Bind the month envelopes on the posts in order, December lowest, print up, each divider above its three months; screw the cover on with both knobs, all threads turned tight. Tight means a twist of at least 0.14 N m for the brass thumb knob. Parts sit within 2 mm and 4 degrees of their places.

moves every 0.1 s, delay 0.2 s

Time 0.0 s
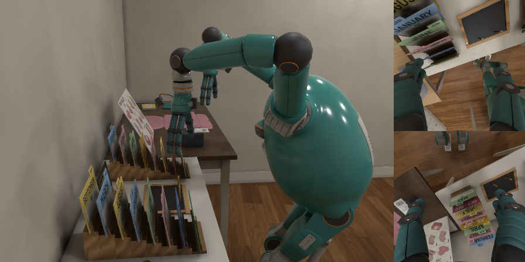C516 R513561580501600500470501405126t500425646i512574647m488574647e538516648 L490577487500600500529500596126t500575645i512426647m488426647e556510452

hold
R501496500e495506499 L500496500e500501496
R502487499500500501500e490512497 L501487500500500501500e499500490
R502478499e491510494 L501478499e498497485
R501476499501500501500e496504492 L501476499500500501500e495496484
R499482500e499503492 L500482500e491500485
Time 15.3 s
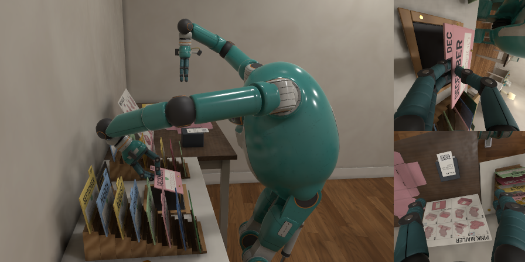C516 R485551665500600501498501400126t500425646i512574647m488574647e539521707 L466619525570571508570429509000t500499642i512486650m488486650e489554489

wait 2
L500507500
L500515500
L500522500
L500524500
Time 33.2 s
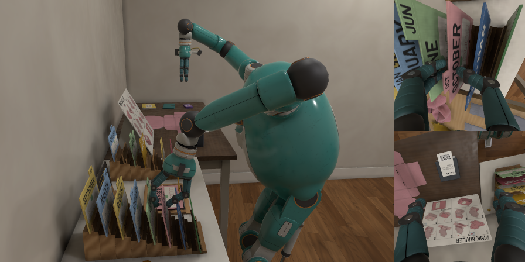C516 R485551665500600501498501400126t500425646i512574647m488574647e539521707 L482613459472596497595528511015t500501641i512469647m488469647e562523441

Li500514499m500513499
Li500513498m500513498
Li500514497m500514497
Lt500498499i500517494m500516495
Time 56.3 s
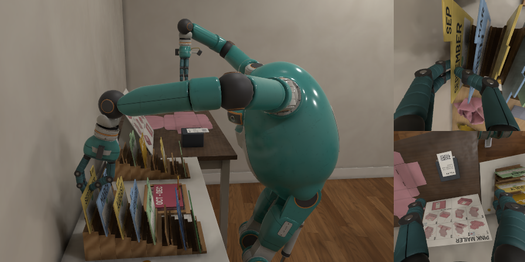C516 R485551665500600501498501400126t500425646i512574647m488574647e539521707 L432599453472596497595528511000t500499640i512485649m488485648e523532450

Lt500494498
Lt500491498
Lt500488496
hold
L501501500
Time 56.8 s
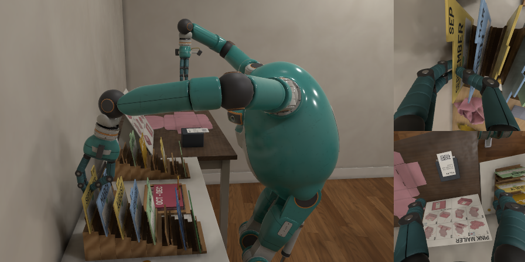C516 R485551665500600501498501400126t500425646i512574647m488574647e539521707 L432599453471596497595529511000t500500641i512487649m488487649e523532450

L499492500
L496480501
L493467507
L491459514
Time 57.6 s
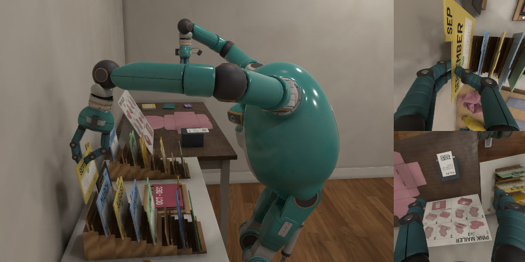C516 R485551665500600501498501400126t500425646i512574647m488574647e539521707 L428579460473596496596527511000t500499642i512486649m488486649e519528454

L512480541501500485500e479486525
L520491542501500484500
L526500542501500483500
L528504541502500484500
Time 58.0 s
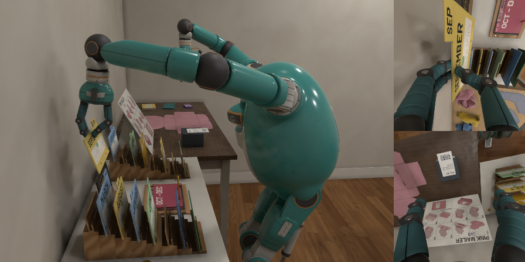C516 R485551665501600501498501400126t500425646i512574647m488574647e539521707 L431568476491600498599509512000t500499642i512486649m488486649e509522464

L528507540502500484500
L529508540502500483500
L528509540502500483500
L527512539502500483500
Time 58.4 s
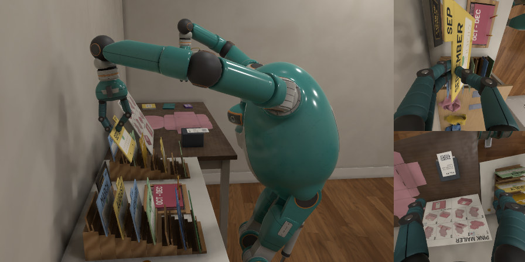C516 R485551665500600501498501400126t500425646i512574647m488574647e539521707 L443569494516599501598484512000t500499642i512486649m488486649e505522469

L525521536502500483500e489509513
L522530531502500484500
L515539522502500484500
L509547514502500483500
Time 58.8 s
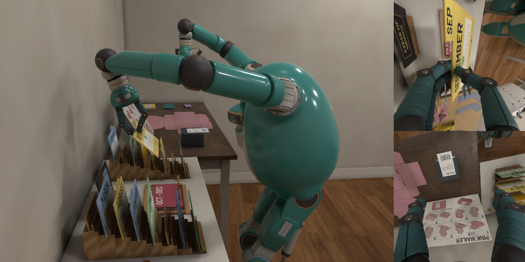C516 R485551665500600501498501400126t500425646i512574647m488574647e539521707 L455576511540592503591460511000t500499642i512486649m488486649e499525475

L504551508502499483500
L502552504502499485500
L501551502502500487500
L501547502501500490500
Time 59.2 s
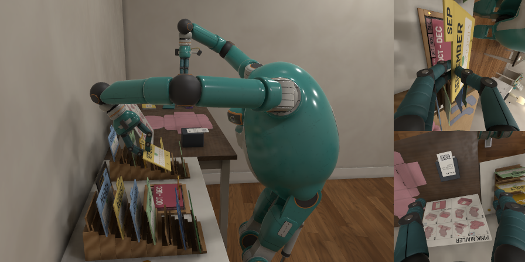C516 R485551665500600501498501400126t500425646i512574647m488574647e539521707 L459597517561579506578439511000t500499642i512486649m488486649e492537482

L501537502500500494500
L501526501
L501513500
L500504500
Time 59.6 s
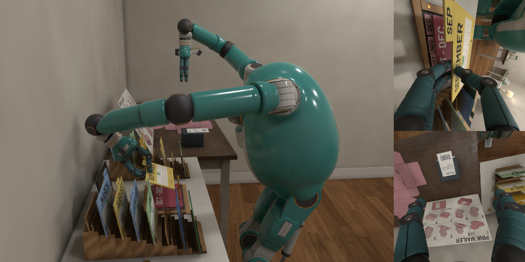C516 R485551665500600501498501400126t500425646i512574647m488574647e539521707 L460615518571570507569429510000t500499642i512486649m488486649e488553492

hold
hold
hold
L503494501
L507490501e502489491
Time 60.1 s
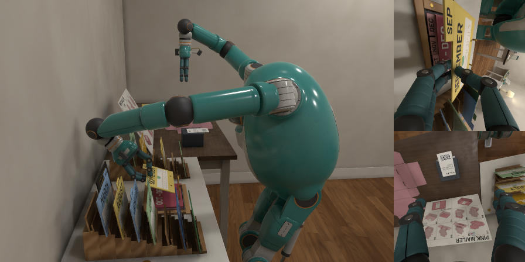C516 R485551665500600501498501400126t500425646i512574647m488574647e539521707 L460617518571570507570429510000t500499642i512486649m488486649e488555493

L511492502e503489487
L514497503500501499500
L512501502
L508501501
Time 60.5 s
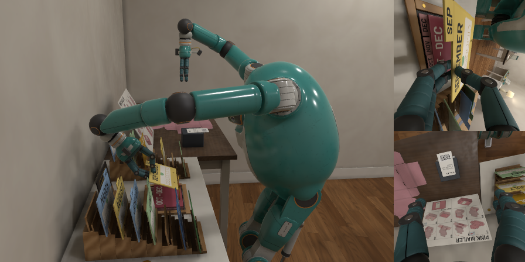C516 R485551665500600501498501400126t500425646i512574647m488574647e539521707 L464614519571570507570429509000t500499642i512486649m488486649e489551489

L505504501
L502506500
L499507500
L499507500
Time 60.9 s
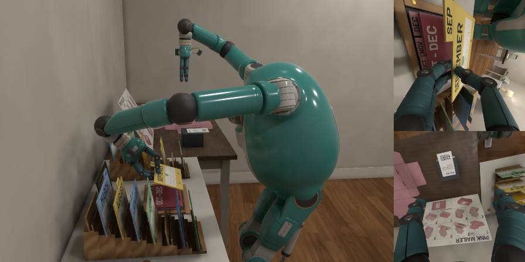C516 R485551665500600501498501400126t500425646i512574647m488574647e539521707 L467615519571570506569428509000t500499642i512486649m488486649e490551486

L500508500
L500508500
L500506500
hold
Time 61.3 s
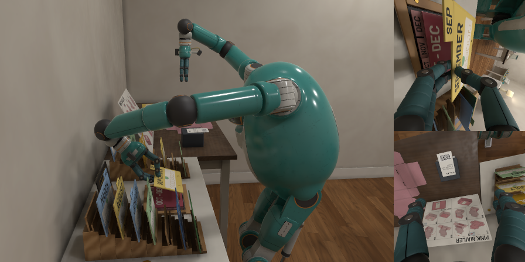C516 R485551665500600501498501400126t500425646i512574647m488574647e539521707 L467618519571570507569428509000t500499642i512486649m488486649e490553486

hold
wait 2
L499509500
L499518500
L500521500
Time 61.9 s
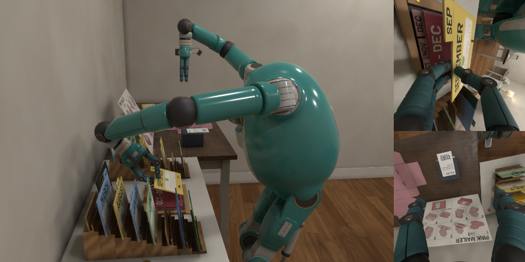C516 R485551665500600501498501400126t500425646i512574647m488574647e539521707 L467620519571570507569428509000t500499642i512486649m488486649e490554487

L500519500
L500512500
hold
hold
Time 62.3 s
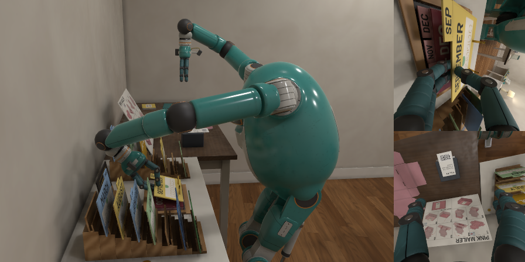C516 R485551665500600501498501400126t500425646i512574647m488574647e539521707 L467627519571570506569428509000t500499641i512486649m488486649e489559489

hold
Lt500507500i500488500m500488500
Lt500510500i500489499m500489499
Lt500513502
Lt500505501i500487500m500487500
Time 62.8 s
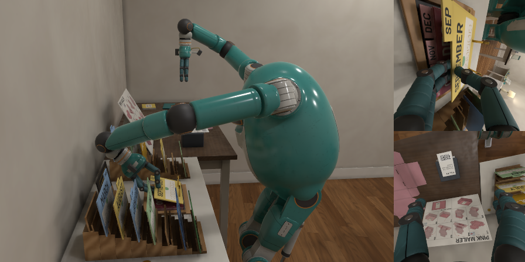C516 R485551665500600501498501400126t500425646i512574647m488574647e539521707 L467629519571570506569428509000t500499641i512485649m488485649e490560489

Lt500497500i500491501m500491501
Lt500493500i500494501m500494501
Li500499501m500499501
Lt500497500
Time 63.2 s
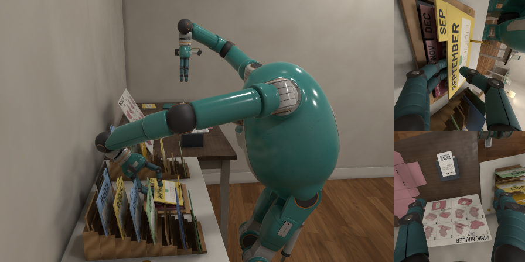C516 R485551665500600501498501400126t500425646i512574647m488574647e539521707 L467629519571570506569428509020t500508642i512470649m488470649e489560489

hold
hold
L491496499500500502500
L483490496500500505500
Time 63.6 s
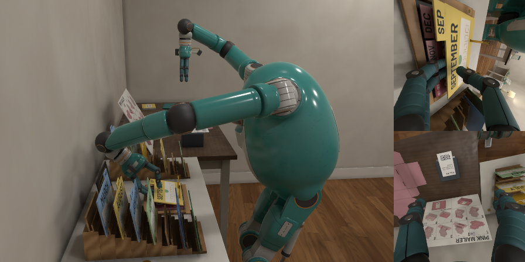C516 R485551665500600501498501400126t500425646i512574647m488574647e539521707 L467629519571570506569428509016t500503642i512469650m488469650e489560489

L484480489499500510500
L489473482498499515500i500499499m500499499
L493469478498500517500i500499498m500499498e516462462
L496468477499500518500i500499498m500499498e520462462
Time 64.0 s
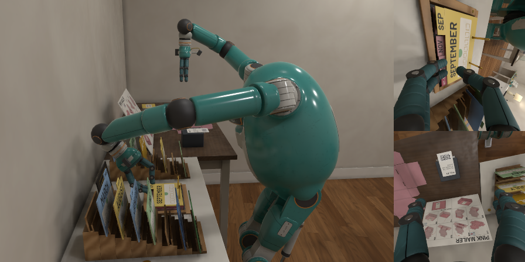C516 R485551665501600501498501400126t500425646i512574647m488574647e539521707 L461623516563577505577437510016t500503642i512469650m488469650e489556488

L497467477499500518500i500499498m500499498
L497467477498500518500
L497469476498500517500i500499499m500499499
L496470474499500517500
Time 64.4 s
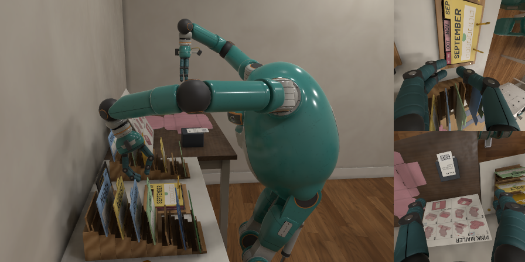C516 R485551665500600501498501400126t500425646i512574647m488574647e539521707 L458609506540592503591460511017t500503642i512468647m488468648e498540472

L495472472499500517500
L495475470498500518500
L495481467498500518500
L494486465498500517500
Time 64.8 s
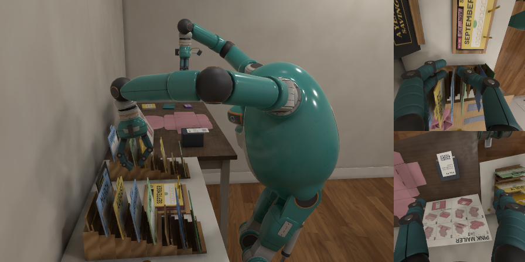C516 R485551665500600501498501400126t500425646i512574647m488574647e539521707 L456596494515599501598485512017t500503642i512468647m488468647e511530459

L494493463498500517500
L494499462499500517500
L493502461499500516500
L492503461499500514500
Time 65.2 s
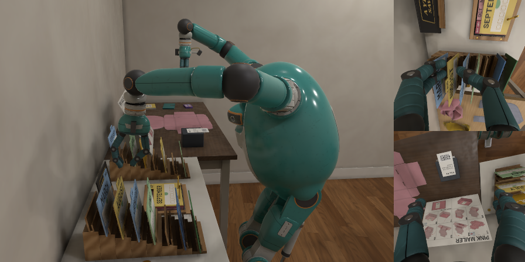C516 R485551665500600501498501400126t500425646i512574647m488574647e539521707 L453592478488599498599512512018t500503642i512468647m488467647e526527449

L493504467499500508500
L495505476
L497503488
hold
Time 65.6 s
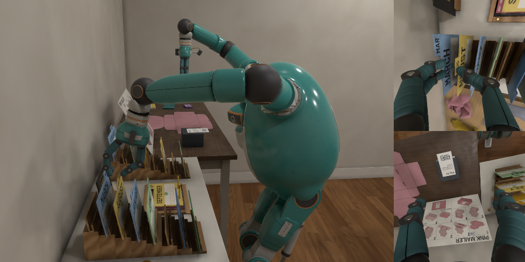C516 R485551665500600501498501400126t500425646i512574647m488574647e539521707 L450593463472596497595528511018t500503642i512468647m488467647e537527444

L500500500
hold
L500500500
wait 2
L501507500
L502514501
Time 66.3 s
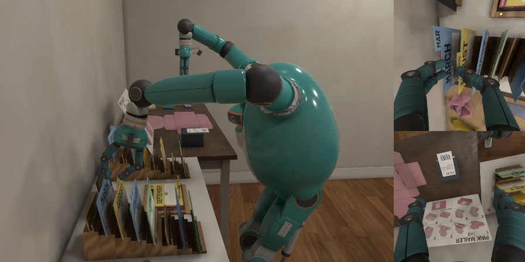C516 R485551665500600501498501400126t500425646i512574647m488574647e539521707 L450594461472596496595528511018t500503642i512468647m488467647e538528444

L503519501
L503520500e500501500
L503519500e500500500
L502514500
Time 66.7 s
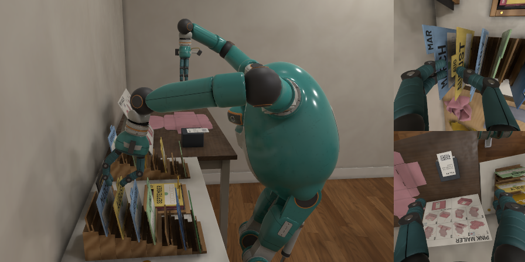C516 R485551665500600501498501400126t500425646i512574647m488574647e539521707 L451600461472596496595528511018t500503642i512468647m488467647e538529444

L502509500
hold
hold
Lt500495497i500510500m500510500
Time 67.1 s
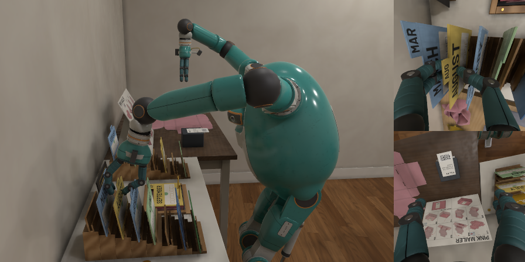C516 R485551665500600501498501400126t500425646i512574647m488574647e539521707 L451605461472596496595528511017t500502642i512468647m488467647e537529444

Li500509502m500510502
Li500509502m500510502
Li500511501m500511501
Lt500499499i500513499m500513499
Li500514498m500513498
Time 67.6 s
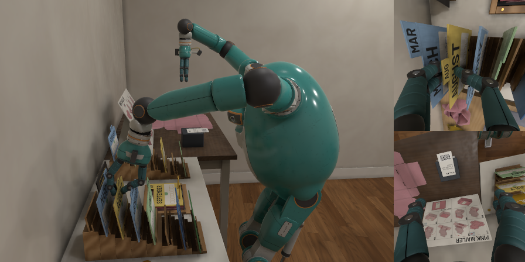C516 R485551665500600501498501400126t500425646i512574647m488574647e539521707 L452605461472596496595528511005t500498639i512475648m488476648e537529444

Li500514497m500514497
Lt500498499i500515496m500516495
Lt500496499i500515496m500516494
Lt500494498m500515494
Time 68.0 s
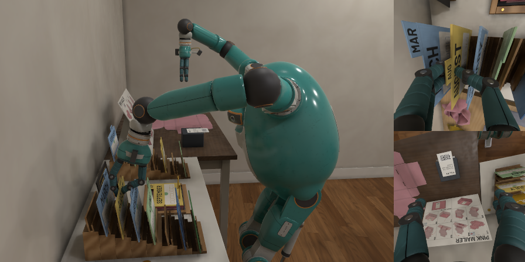C516 R485551665500600501498501400126t500425646i512574647m488574647e539521707 L451605461472596496595528511000t500500640i512486648m488486649e537529444

Lt500491498i500513495
Lt500489496
L500501500
L499492500
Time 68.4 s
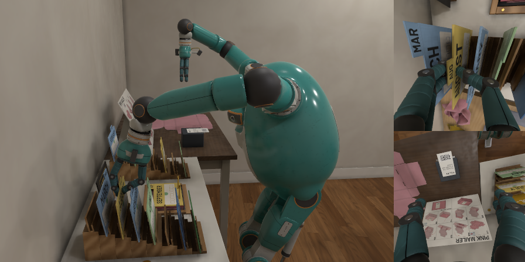C516 R485551665500600501498501400126t500425646i512574647m488574647e539521707 L451604461472596496595528511000t500500641i512487649m488487649e537529444

L496480501
L493467506
L491459513
L490456519500500498500
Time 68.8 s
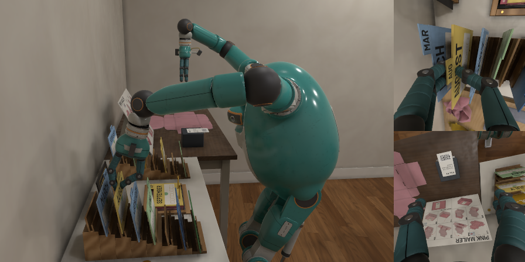C516 R485551665500600501498501400126t500425646i512574647m488574647e539521707 L450599461472596496595528511000t500500641i512487649m488487649e537528444

L490458524500500496500
L493463529501500491500
L497470535502500485500e464490522
L503481539501500482500e464489526
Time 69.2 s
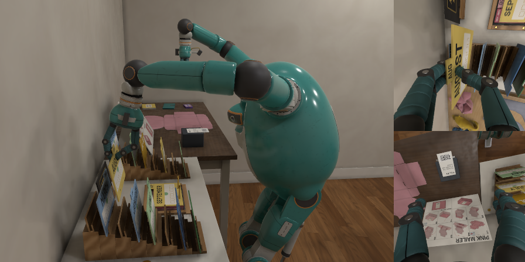C516 R485551665500600501498501400126t500425646i512574647m488574647e539521707 L446580470476597497596524511000t500500641i512487649m488487649e532525447

L508491542501500482500e467493526
L512499543502500482500
L514505542502500482500
L514509541502500483500
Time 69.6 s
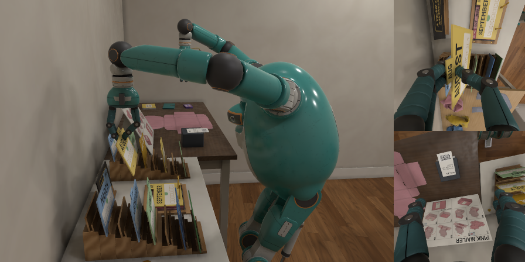C516 R485551665500600501498501400126t500425646i512574647m488574647e539521707 L448573488502600500599498512000t500500641i512487649m488487649e517522457

L514511541502500483500
L514517538502500482500
L512525534502500482500
L509534526502500482500
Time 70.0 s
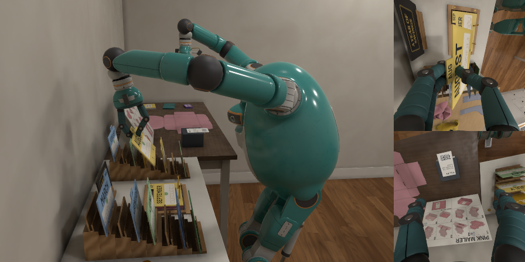C516 R485551665500600501498501400126t500425646i512574647m488574647e539521707 L455577506528596503595472511000t500500641i512487649m488487649e505524467

L506540519502500482500
L503545511502500482500
L501547506502500483500e482534527
L500547503502500485500e485535529
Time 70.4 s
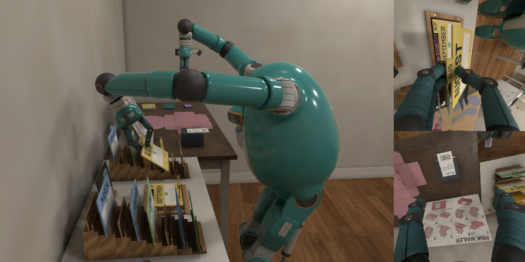C516 R485551665500600501498501400126t500425646i512574647m488574647e539521707 L459592517553585505584447510000t500500641i512487649m488487649e495534478

L500544502501500488500e488536529
L500536502501500492500e493529522
L500526501e497519512
L500513500
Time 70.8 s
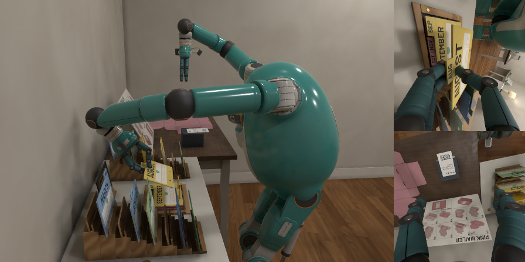C516 R485551665500600501498501400126t500425646i512574647m488574647e539521707 L460611518570571507571430509000t500500641i512487649m488487649e488549490

hold
hold
hold
hold
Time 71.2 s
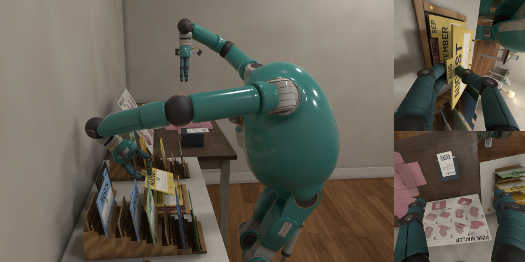C516 R485551665500600501498501400126t500425646i512574647m488574647e539521707 L460616518571570508570429508000t500500641i512487649m488487649e488554493

L504496504
L508493508500499499500
L511495511
L512499512
L511501511
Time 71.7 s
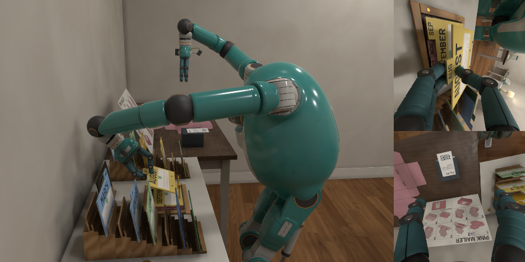C516 R485551665500600501498501400126t500425646i512574647m488574647e539521707 L462615520571570508569429509000t500500641i512487649m488487649e488553492

L508502508
L505504504
L502505502
L500506500
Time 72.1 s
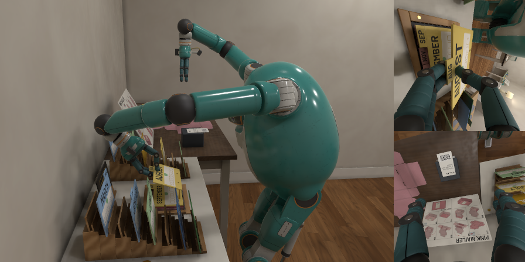C516 R485551665500600501498501400126t500425646i512574647m488574647e539521707 L466615525571570508569428509000t500500641i512487649m488487649e489553489

L499507500
L499509500
L500509500
L500505500
